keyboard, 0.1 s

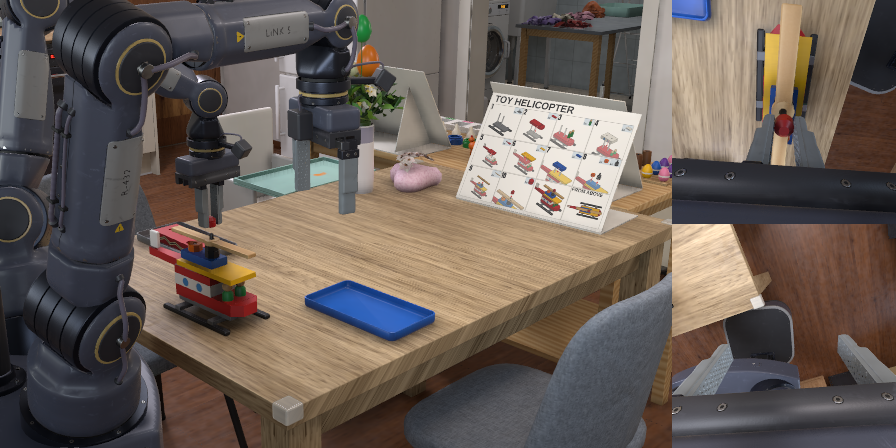R -16 336 1124, 0 100 0, 50 0 -87, 110. L -229 506 1525, -1 100 0, -69 0 -73, 19. Base. Camera 693, 0 32 95, 100 0 0

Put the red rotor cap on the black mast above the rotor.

L> f4 x9
